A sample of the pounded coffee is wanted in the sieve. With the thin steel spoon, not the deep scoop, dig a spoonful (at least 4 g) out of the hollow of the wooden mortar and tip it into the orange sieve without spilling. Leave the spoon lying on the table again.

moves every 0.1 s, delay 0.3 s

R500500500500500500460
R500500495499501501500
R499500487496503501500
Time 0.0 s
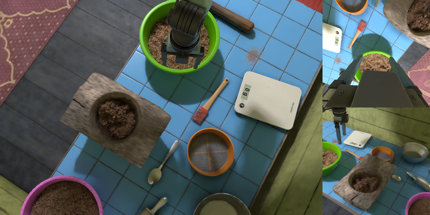C578 R511689322500600500400500509080e538628392

R498500476493505502500
R498501465490506504500
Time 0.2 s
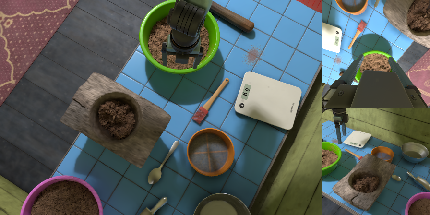C578 R511689322500600500400500510069e538628392

R498501457488508505500
R497502453486509505500
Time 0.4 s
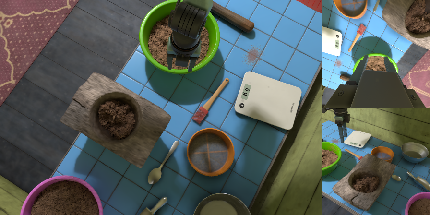C578 R510689318498600496401499513041e538629392

R496503452485509505500e499501486
R496504451485509505500
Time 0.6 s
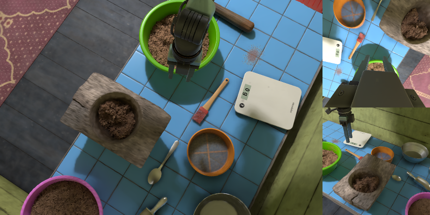C578 R510690310495599488402497518040e537629389

R497504451485510505500
R497506452485510505500
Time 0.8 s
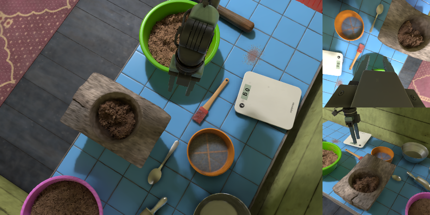C578 R509690299490597478403495525040e537630386

R497508453485509505500
R496510454485509506500
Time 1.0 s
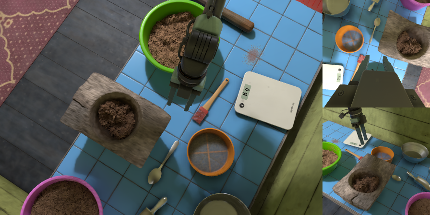C578 R509691288484594469406495532040e537630382

R496512457486509505500
R497513461487508504500
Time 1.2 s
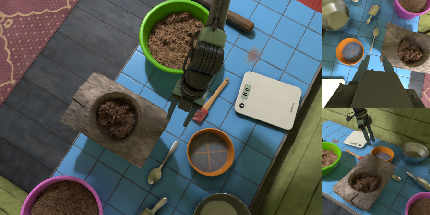C578 R508693278478589460408496540040e536630378

R498512469489507504500
R499509479492505503500
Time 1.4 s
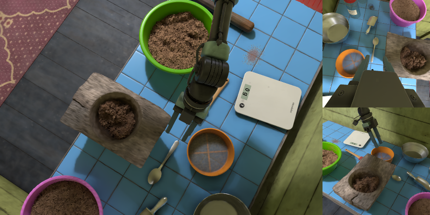C578 R508695268472583453412496547040e534630373

R500506489495502501500
R500502496
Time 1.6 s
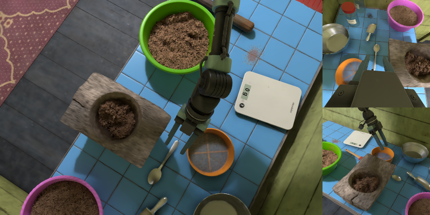C578 R507698260466578448415498552040e533630367

hold
hold
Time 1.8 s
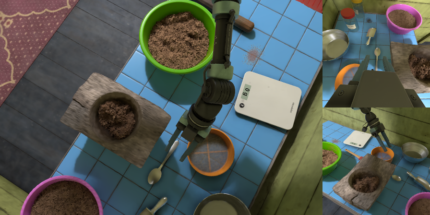C578 R507700256463575445417500555040e531629363

hold
R500503500
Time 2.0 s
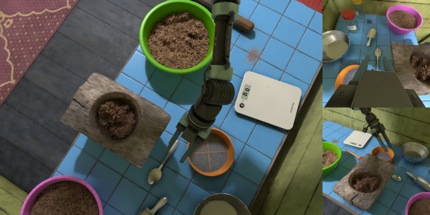C578 R507700256463574444416500555040e531630363

R500508500e499507499
R499514500e500515500
R500520500e500520500
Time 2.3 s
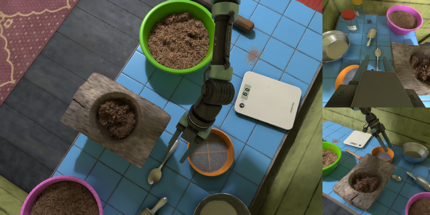C578 R507700256463574444416500555040e531630363

R501524500e499521498
R500524500e498521498
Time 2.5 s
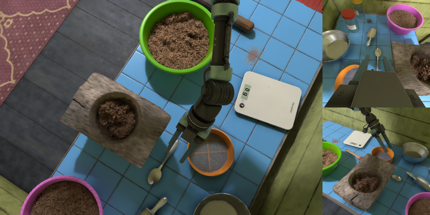C578 R507702256463574444416500555040e531631363

R500521500e499520499
R500520500e500519499
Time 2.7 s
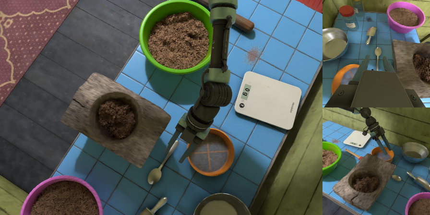C578 R507706256463574444416500555040e530635363

R500519500e500519499
R500518500e501519500
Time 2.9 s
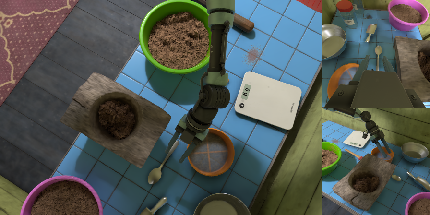C578 R507712256463574444416500555040e530640362

R500519500e501520500
R501520500e500520500
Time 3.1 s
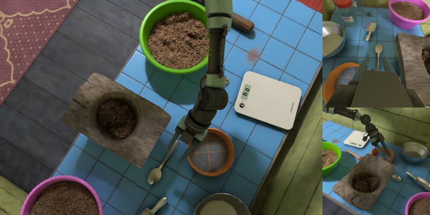C578 R507716256463574444416500555040e530644362

R500519500e500519500
R500518500e500519500
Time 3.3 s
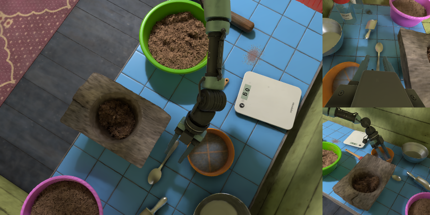C578 R507720256463574444416500555040e530648362

R500517500e501519500
R500513500e502519502
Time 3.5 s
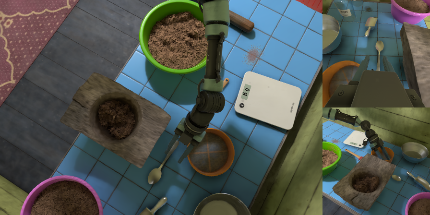C578 R507725256463574444416500555040e530653362

R500506500e502511501
hold
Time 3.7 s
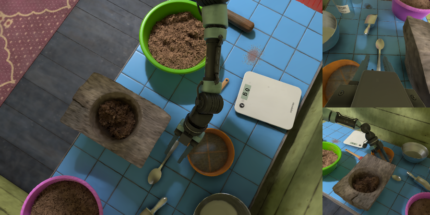C578 R507729256463574444416500555040e530657362

hold
hold
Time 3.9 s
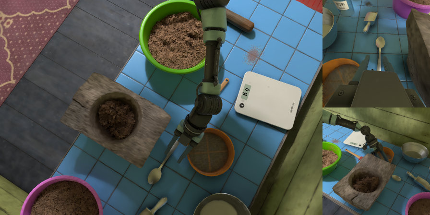C578 R507732256463574444416500555040e530661363

hold
R492506499
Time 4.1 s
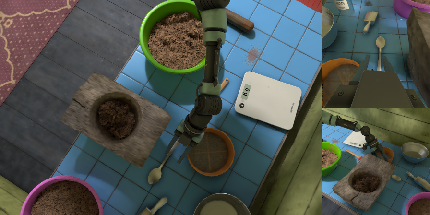C578 R507732255463574444416500555040e531662363

R486512499
R488519500
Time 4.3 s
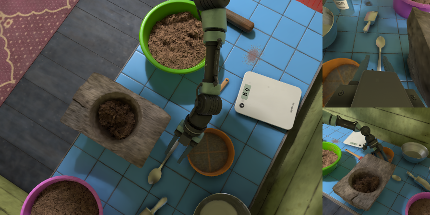C578 R507732256463574444416500555040e531662363

R494523500
R497521500
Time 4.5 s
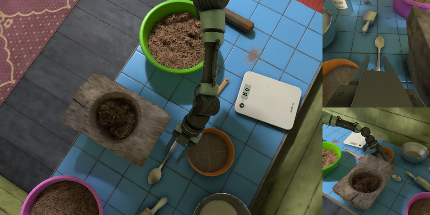C578 R505734255463574444416500555040e530662362

R499515500
R500507500
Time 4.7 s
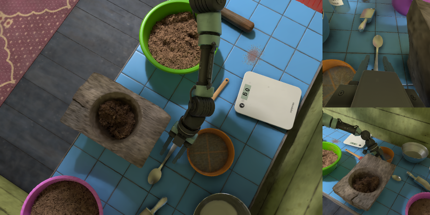C578 R503739255463574444416500555040e528663361

R501502500
hold
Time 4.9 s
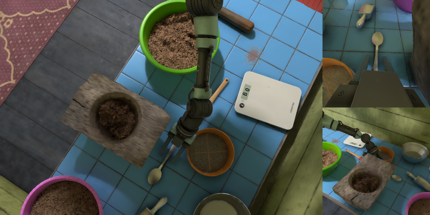C578 R502743255463574444416500555040e526664359

hold
R500500500500500500460
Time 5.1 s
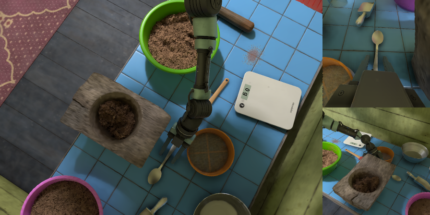C578 R502744255463574444416500555040e525664359

hold
hold
hold
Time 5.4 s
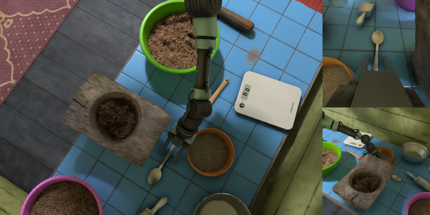C578 R502744255463574444416500555040e525664359

hold
hold
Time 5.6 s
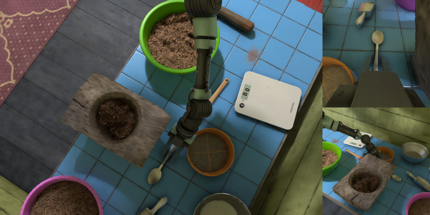C578 R502744255463574444416500555021e525664359

hold
hold
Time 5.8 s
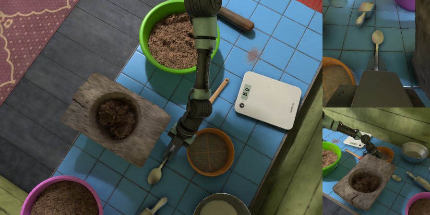C578 R502744255463574444416500555011e525664359

R502491498501500500500
R504481498502499499500
R506469499503498498500
R505460503505497497500
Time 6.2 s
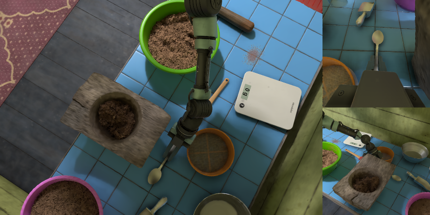C578 R502744255463574444416500555011e525664359

R502454508507496496500
R499452512508495496500e516491507
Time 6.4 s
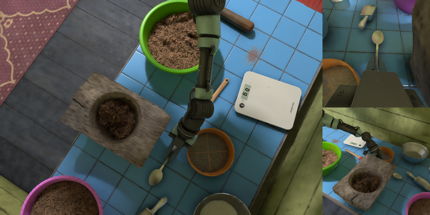C578 R503738255465576445416500554011e527663359

R497453517509494496500e514491505
R495454521509493495500
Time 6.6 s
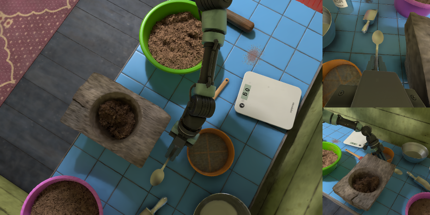C578 R504728256469579448414500552011e532660361

R492456526510493495500
R490459529511493495500
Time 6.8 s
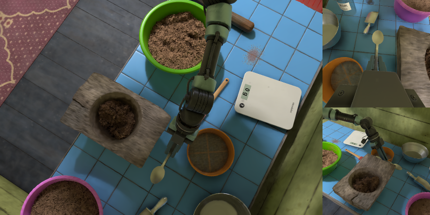C578 R504718259473583451412500548011e535658363

R489461532512493496500
R488464536513493496500e498495489
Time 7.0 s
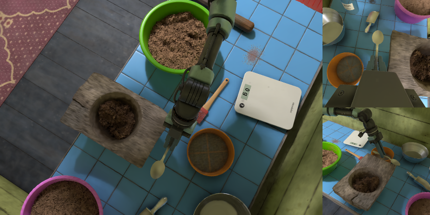C578 R503708264480587456410501543011e539656364

R488468541514492496500e494499489
R488472544514492496500e498493488
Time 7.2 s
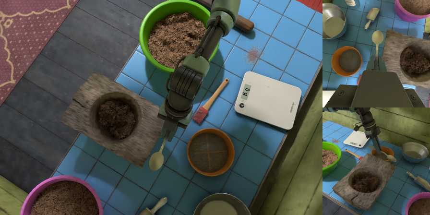C578 R501699271485591462407501538011e541652363

R490479544514492496500e503489489
R492485542513493497500e502492492
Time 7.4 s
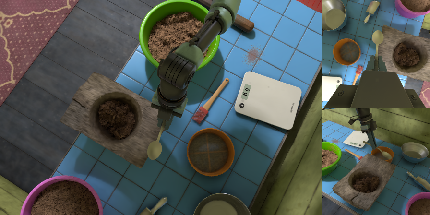C578 R498691279490595471405500533011e541651361

R494491535511495498500
R495496524508497499500
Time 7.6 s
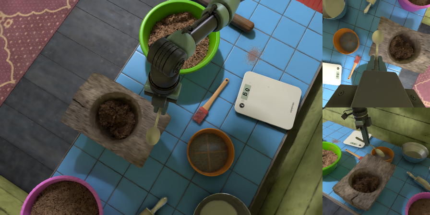C578 R496685288495598479404501526011e541650358

R497499512
R499500504
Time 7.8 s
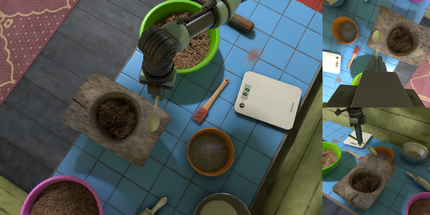C578 R494682297498599488402501521011e542648357

hold
hold
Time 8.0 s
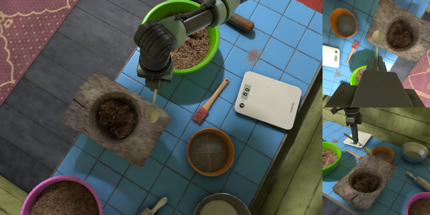C578 R493681301499600493402501519011e542648356

R491500504501498500500e501495495
R482499510503497500500e500491489
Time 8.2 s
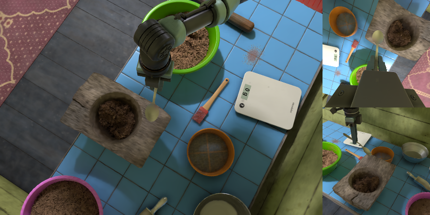C578 R493681302499600493402500519011e542648357

R473498516504496500500e493496484
R465498520505495500500e485500479
